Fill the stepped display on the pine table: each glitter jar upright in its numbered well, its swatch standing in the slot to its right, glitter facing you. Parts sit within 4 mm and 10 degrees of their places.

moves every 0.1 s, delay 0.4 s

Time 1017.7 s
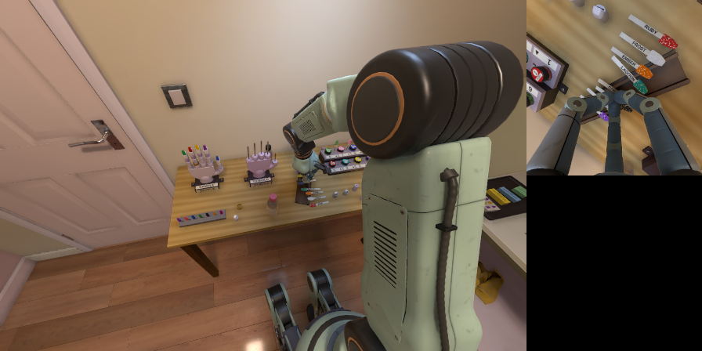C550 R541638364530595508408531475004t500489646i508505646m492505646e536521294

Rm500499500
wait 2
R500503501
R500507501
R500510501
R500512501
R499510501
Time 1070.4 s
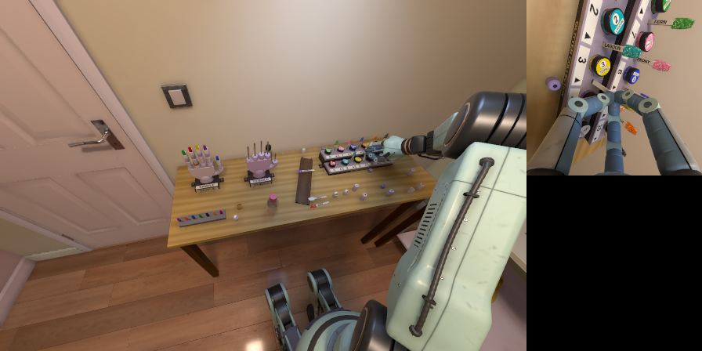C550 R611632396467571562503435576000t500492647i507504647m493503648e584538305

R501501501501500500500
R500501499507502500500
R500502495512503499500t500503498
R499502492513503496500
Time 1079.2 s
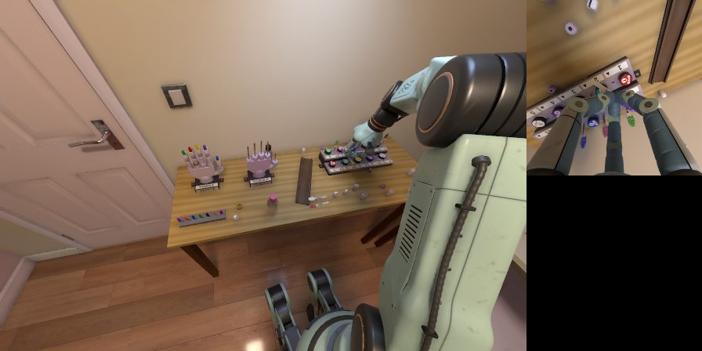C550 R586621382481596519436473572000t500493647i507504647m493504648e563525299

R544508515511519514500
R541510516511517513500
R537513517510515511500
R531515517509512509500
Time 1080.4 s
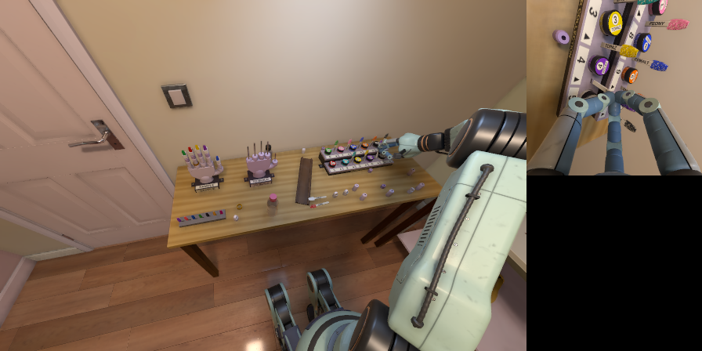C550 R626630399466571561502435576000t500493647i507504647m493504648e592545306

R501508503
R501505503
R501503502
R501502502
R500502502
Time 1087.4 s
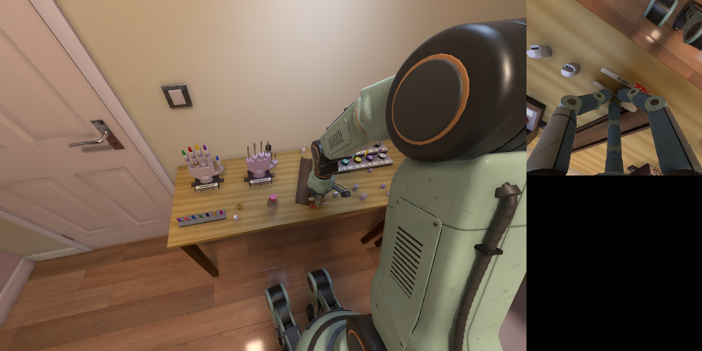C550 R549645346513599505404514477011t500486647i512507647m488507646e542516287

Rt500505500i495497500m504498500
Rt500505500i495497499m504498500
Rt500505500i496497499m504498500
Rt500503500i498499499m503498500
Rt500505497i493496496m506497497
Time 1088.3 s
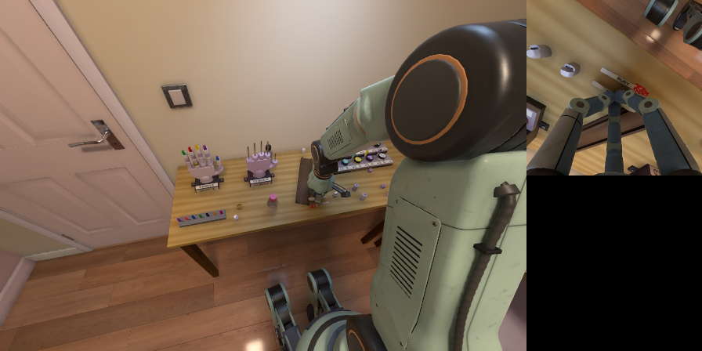C550 R549645346513599505404514477000t500493648i507504647m493504648e542516287

R500499500
R500497500
R500493500
R500489500
R500488500
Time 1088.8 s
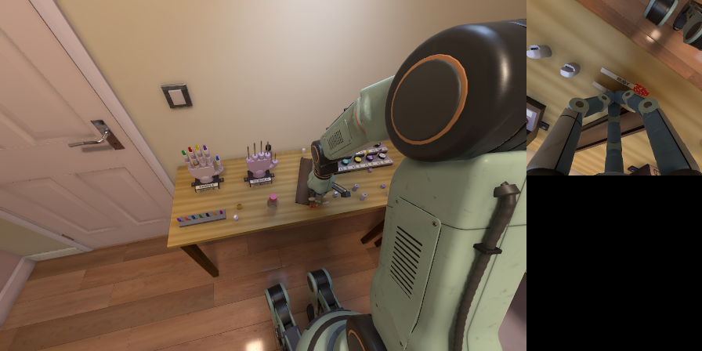C550 R549645346513599505404514477000t500493647i506504647m493504647e542516287

R500491500
R500495500
hold
R500499500i494496497
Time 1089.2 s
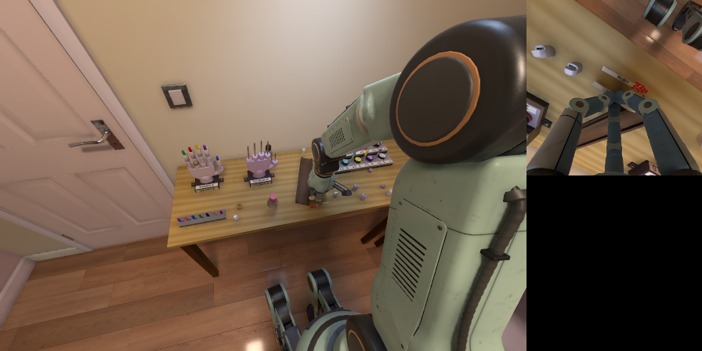C550 R549642346513599505404514477000t500493647i506504647m493504647e542515285

Rt500504498
hold
hold
Ri494497497
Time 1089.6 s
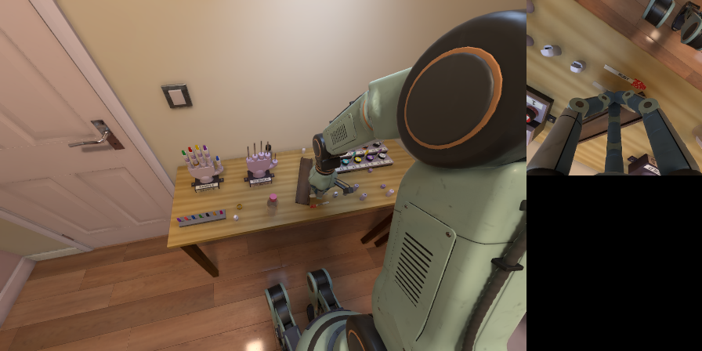C550 R549639346513599505404514477000t500493647i506504647m493504647e542514283

R502498501501501500500
R505493503502503500500
R512487506503508502500
R521482511504515503500
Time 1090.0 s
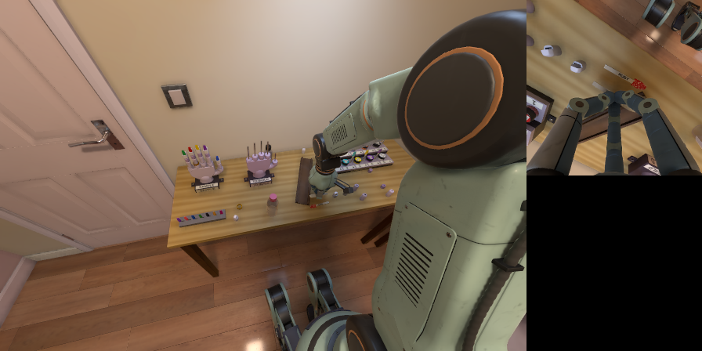C550 R549639346513599505404514477000t500493647i506504648m493504647e542514283

R530482516504521505500
R535485520503525506500
R538489521503527507500
R539491521503527508500
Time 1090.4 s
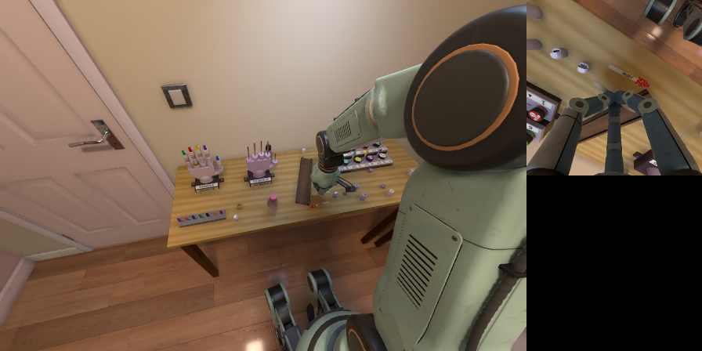C550 R553635348512599507402513486000t500493647i506504648m493504647e544512281

R540492521504526509500
R539493521504525509500
R539494521504524509500
R539495521504522510500
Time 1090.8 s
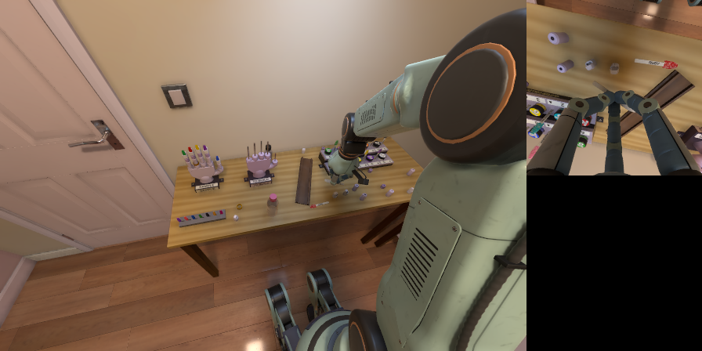C550 R568629357505600508403503524000t500493647i506504648m493504647e549514285

R540496521505522511500t500504498
R539497521506521511500
R538497521506520511500
R539497521506519511500
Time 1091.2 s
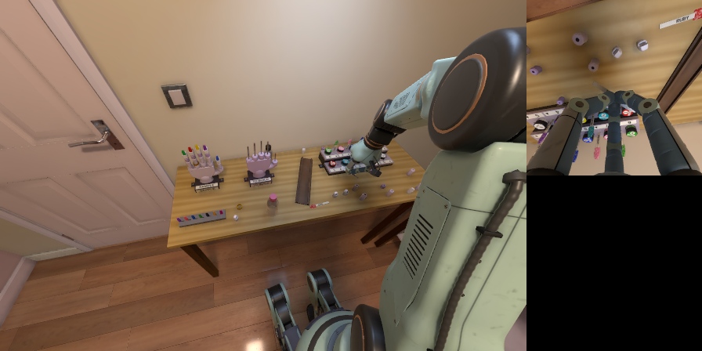C550 R585626366495599514419488557000t500493647i506504648m493504647e558519292

R539498521507518511500i494498497
R539500521508517512500t500503498
R538501521508516512500
R539502522508515512500
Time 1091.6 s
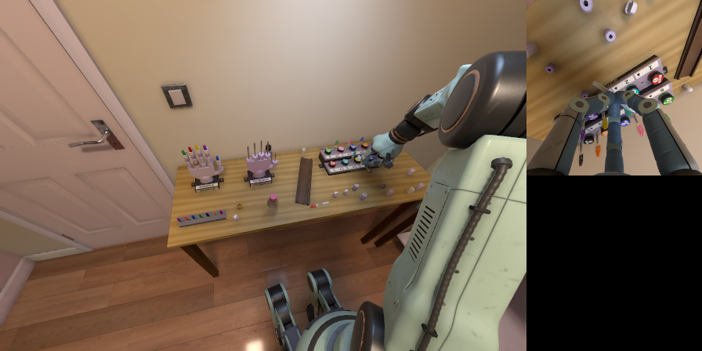C550 R601624376483596524444471578000t500493647i506504648m493504647e570525298

R538504522509513512500
R537506522510512512500t500504498
R536508522510511512500
R533512522509509511500
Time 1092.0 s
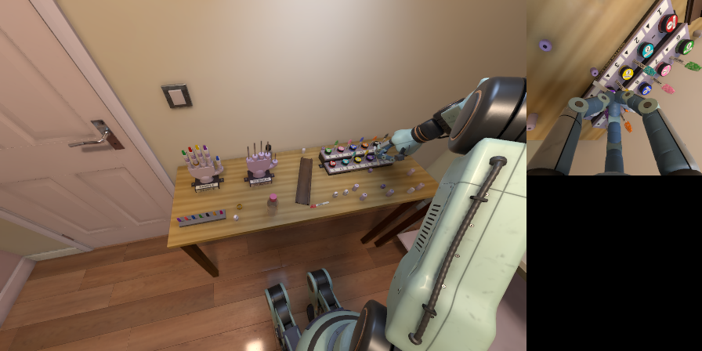C550 R618624386474588539472455585000t500493647i506504648m493504647e583535303

R527513519508506508500
R519512514505503504500
R509508509503501501500
hold
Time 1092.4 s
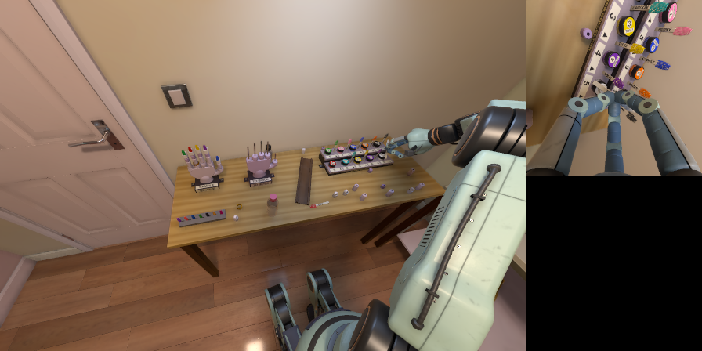C550 R633627396467577555496441581000t500493647i506504648m493504647e597549306

hold
Ri494497497
R500500500
hold
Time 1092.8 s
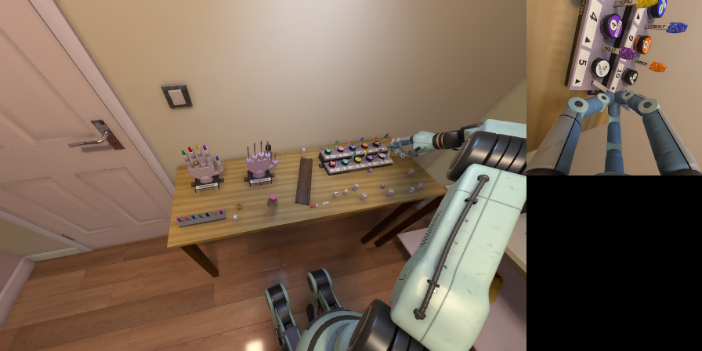C550 R640631402465571561503436577000t500493647i506504648m493504647e602558307

hold
hold
R501504501501499500500
R502507503502498500500
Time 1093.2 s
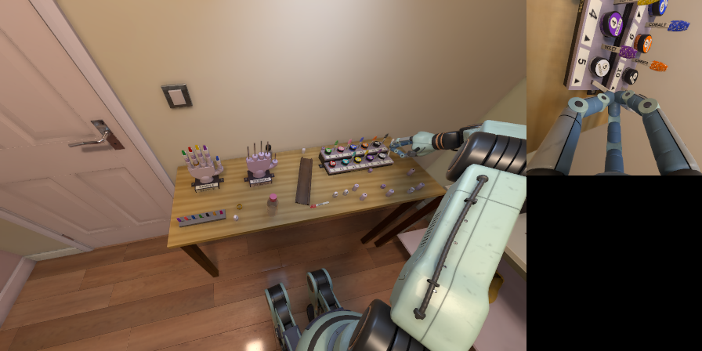C550 R640631402465571561502436577000t500493647i506504648m493504647e602557307

R502507503
R501504503
R501503503
R501503502
R501503502
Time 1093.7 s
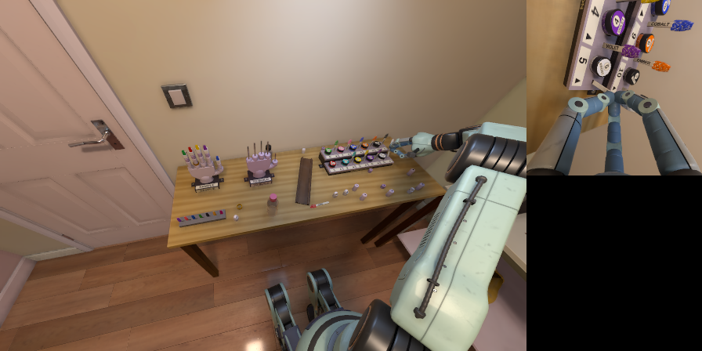C550 R641633403464570561501435576000t500493647i506504648m493504647e604560308

R500502502501500500500
R500501499507501499500
R500501495512503498500
R499501491513503496500
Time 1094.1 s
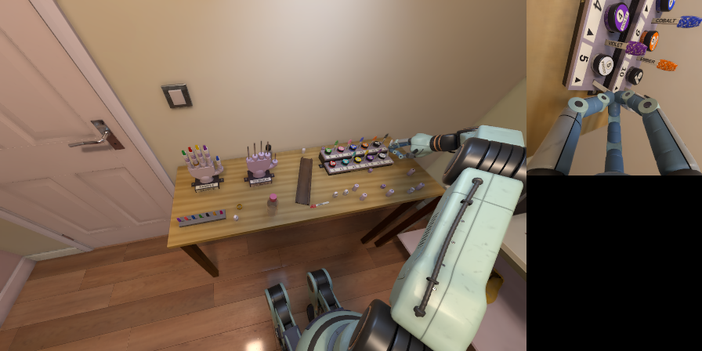C550 R641634404464570561501435576000t500493647i506504648m493504647e604562309

R498501491512502494500
R497502491508502491500
R496503490504501489500
R496504492502500490500
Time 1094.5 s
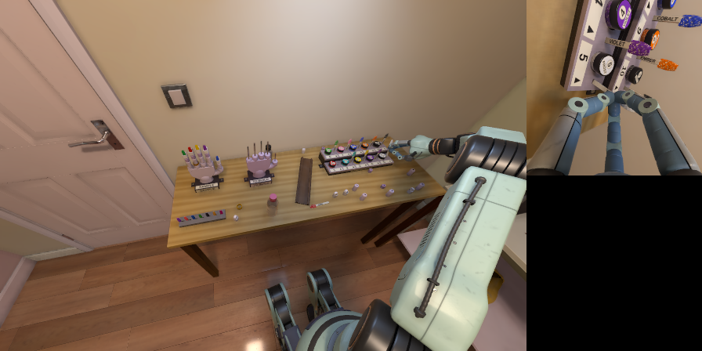C550 R641634403467563570502426567000t500493647i506504648m493504647e602556307

R497505494501500492500
R498505497500500495500
R499504498
hold
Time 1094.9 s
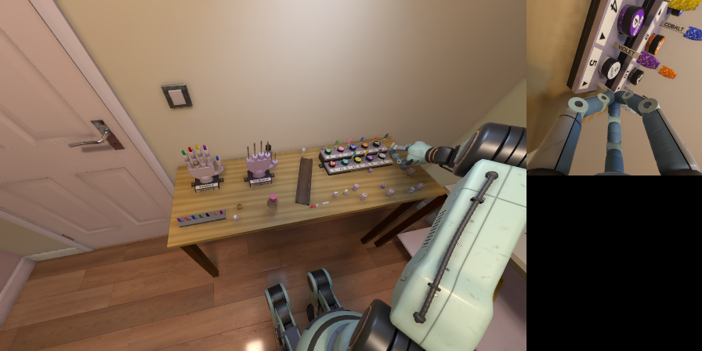C550 R640635399477559578492419559000t500493647i506504648m493504647e598549305

R500501499500500500500
hold
hold
Rm506497497
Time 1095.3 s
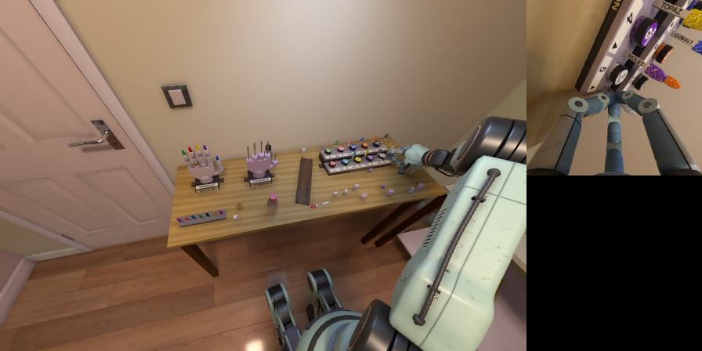C550 R640637398480560578487420558000t500493647i507504648m493504647e597548305

Rt500501499i497499498m503498498
Rt500495500i503503499m498501499
Rt500492499i506505499m495503499
Rt500493500i506505500
Rt500496500i505503500
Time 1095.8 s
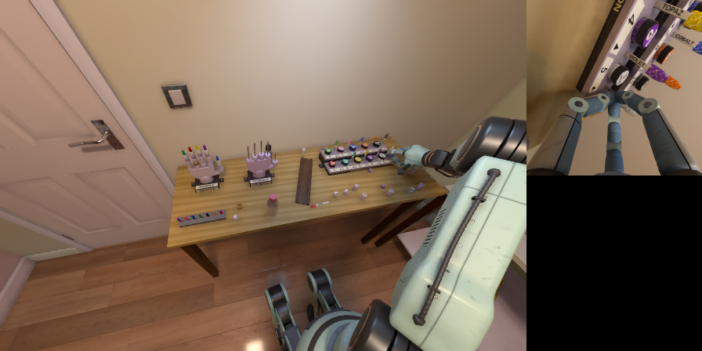C550 R640637398481560578487420558000t500493647i507504648m493504647e597548305

Ri502501500
R501497497
R500493493i500499500
R496487487499499499500
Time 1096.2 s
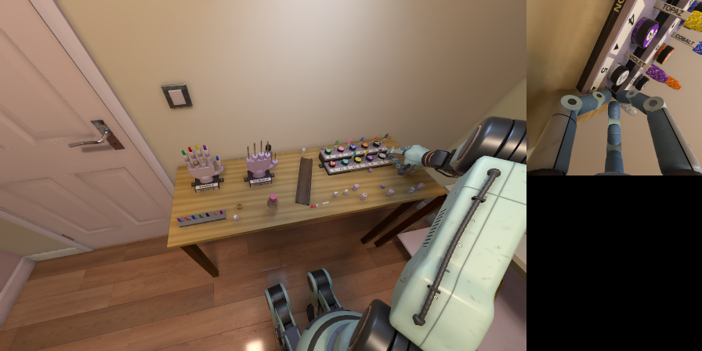C550 R640637398480560578487420558012t500485646i512508647m489506646e597548305

R490482482496497498500t500501500
R477482479492494497500t500504499i495497498m504498498
R466484479488491495500t500501500i500499500m500501500
R458487479485488492500t500503499i496497498m504498499
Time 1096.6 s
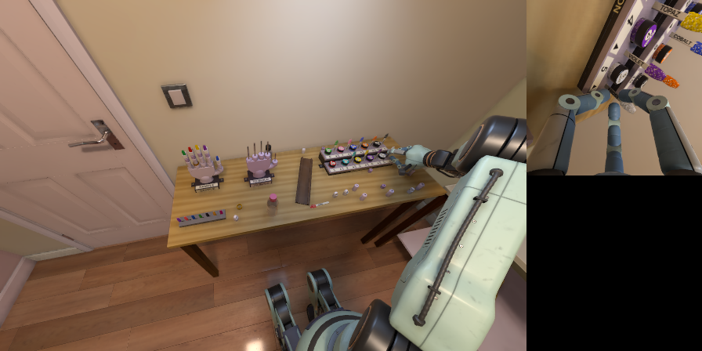C550 R639635395480560578487420558014t500485647i513508647m488507646e596545303

R453491479483485490500t500500501i501500501m499501502
R451494480482483488500m499500501
R450495480482483487500
R450496480483483486500t500499500
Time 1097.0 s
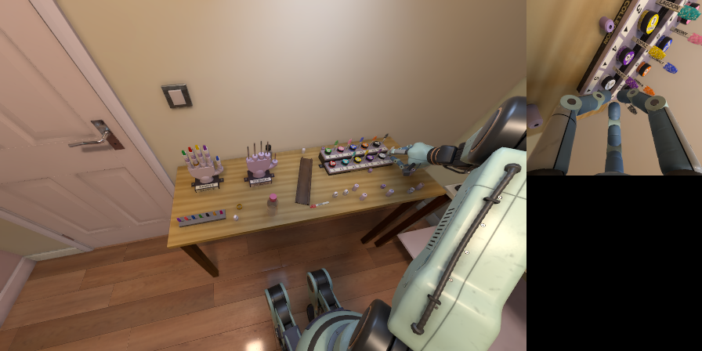C550 R628628386478571567476429566009t500487646i511506646m489506646e585532298

R450498480484481486500
R451500480486480485500
R450501479487480484500
R449501478488478484500
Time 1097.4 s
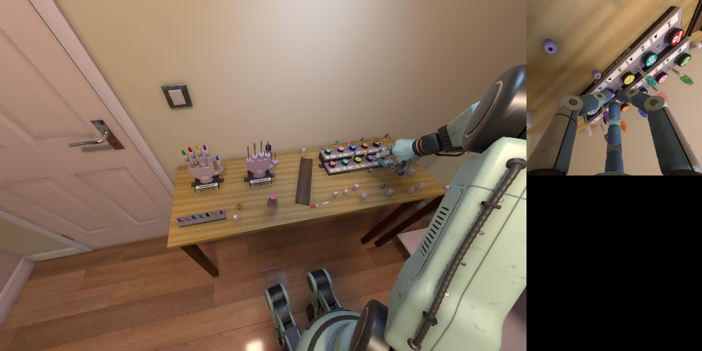C550 R608626376479588542448453572010t500487647i511506647m489506647e570523294

R451503479489477485500
R451504479491476485500
R450505478492475484500
R451507478494473485500
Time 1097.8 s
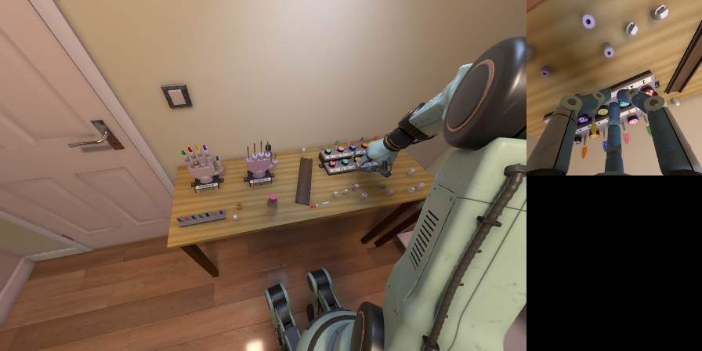C550 R589626367490597522424479561011t500486647i511506647m489506647e559518290

R452509478494472486500
R456512480495474488500
R460515482496476490500
R471514487496483494500
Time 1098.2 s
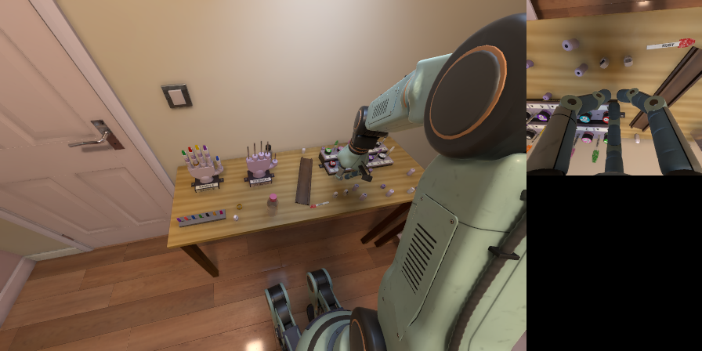C550 R566628356512599508404509526011t500486647i511506647m489506647e546513282

R483510493497491497500
R493506497
R498502499499499501500
hold
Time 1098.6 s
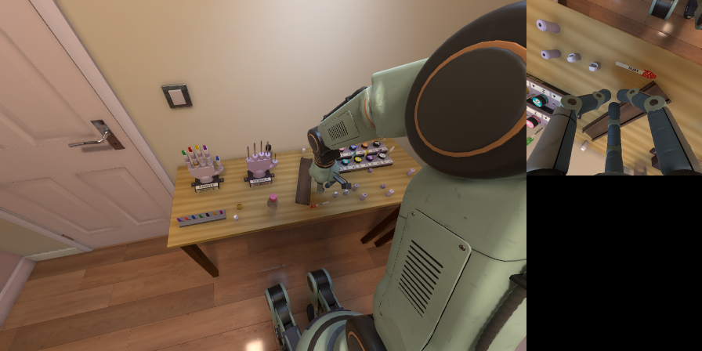C550 R548634347526596509404527489011t500486647i511506647m489506647e540512281

R501500500500500500500
hold
hold
R503503497500498500500
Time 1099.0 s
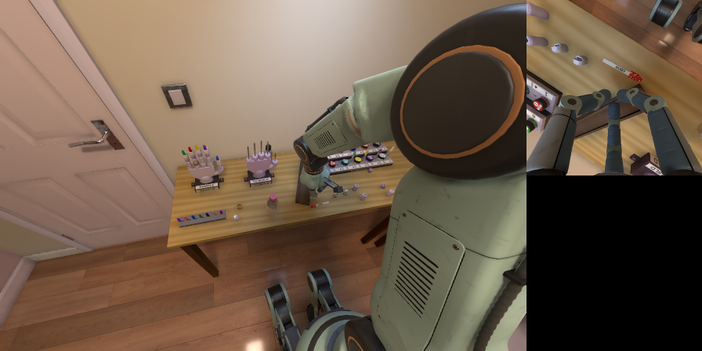C550 R545636346526596508405527483011t500486647i511506647m489506647e540513281

R505507492499497499500
R508513487498496499500
R510517485498495499500
R508518488498496499500
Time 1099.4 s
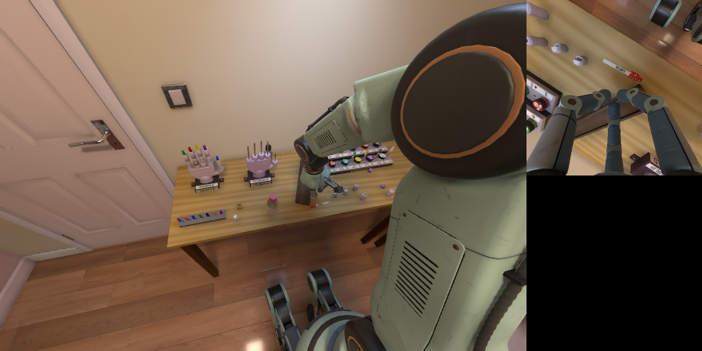C550 R545636346526596509405528483011t500486647i511506647m489506647e540513281

R504517493499498499500
R502513497
R501508499
R500504500
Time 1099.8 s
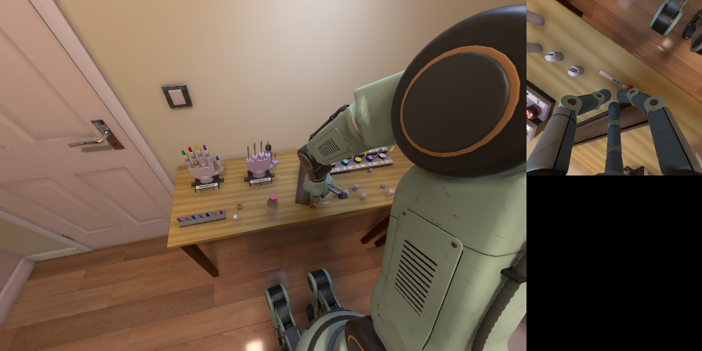C550 R549641341527596508407528477011t500486647i511506647m489506647e540513282

hold
R500502501
Rt500505500i496499501m504499501
hold
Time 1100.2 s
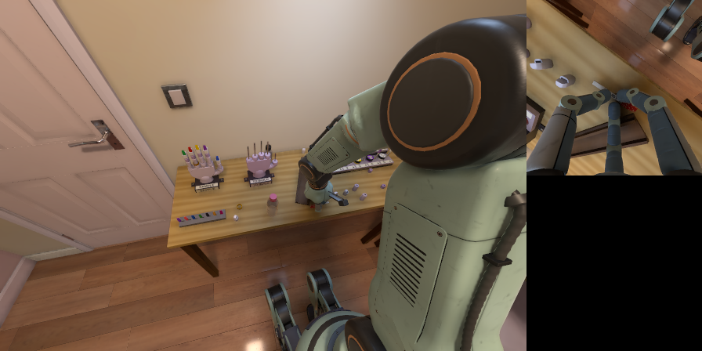C550 R550646339528596508408529475010t500486647i511506646m489506646e539515285

Rt500505500i496499501m504499501
Rt500505500i495499500m505498500
Rt500502499i498500499m501500499
Rt500505497i494498497m505498497
Rt500504497
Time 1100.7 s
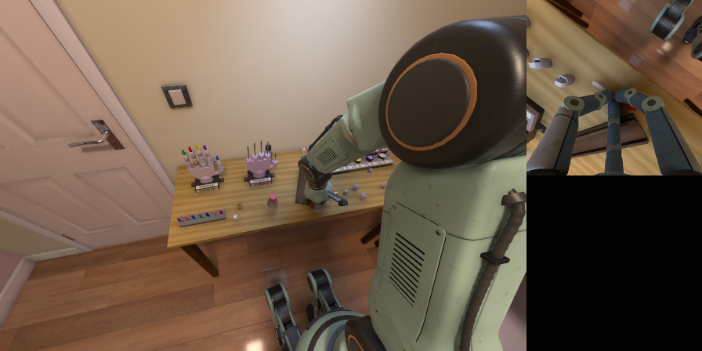C550 R550646340528596508408529475002t500490647i508503647m492504647e539515285

Rt500504498
hold
R501501500
R501499500
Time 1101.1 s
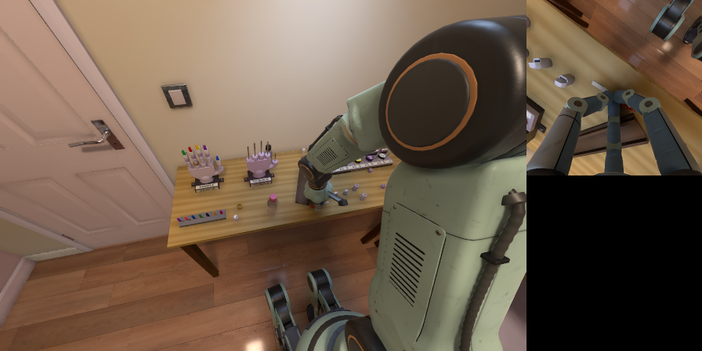C550 R550647340528596508408529475000t500492647i507503647m493503646e539515286

R500496500
R500491500
R500488500
R500489500
R500492500
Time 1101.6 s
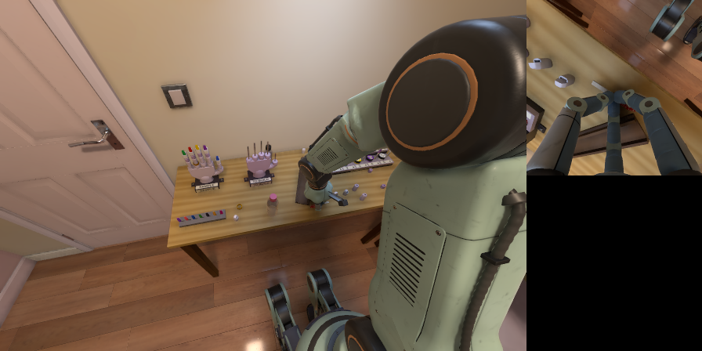C550 R550646339528596508408529475000t500492646i507503647m493504646e539515285

hold
hold
hold
R501496502501501501500
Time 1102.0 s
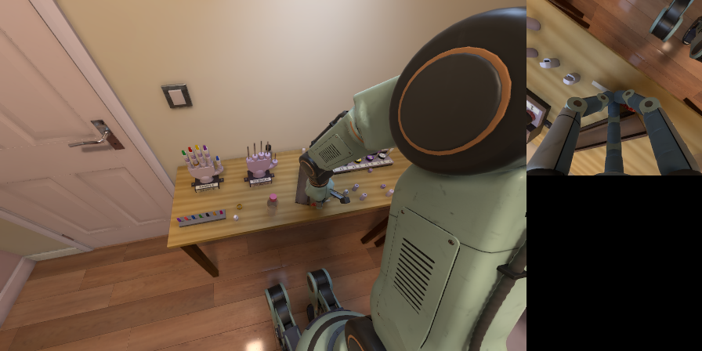C550 R550642339528596508408529475000t500492646i507503647m493504646e540513281

R504491505502505502500
R508484511504513506500
R512480517506522511500
R517480523508529515500
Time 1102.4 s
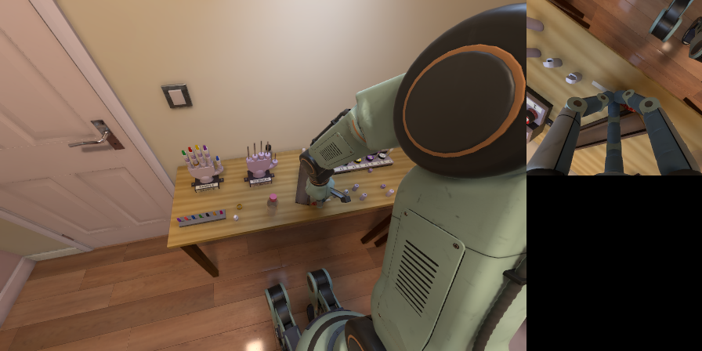C550 R550641340527596508407529476000t500492646i507503647m493504646e540513281

R521481527509533518500
R523483530509534521500
R524485532510535522500
R523488532510533522500
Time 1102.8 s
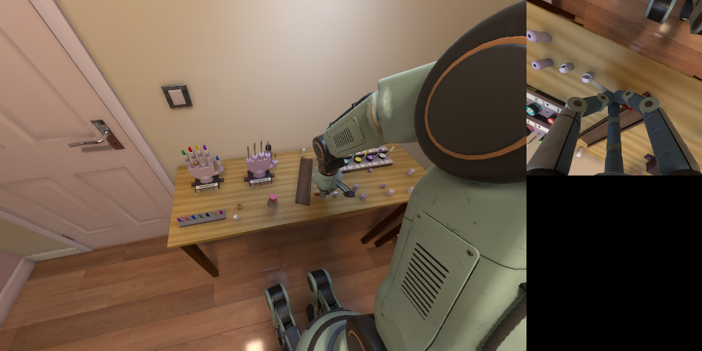C550 R554633347515598510401515507000t500492646i507503647m493504646e543511278

R523490532511531522500
R523493533512530522500
R523497533512529522500
R522501533511527522500
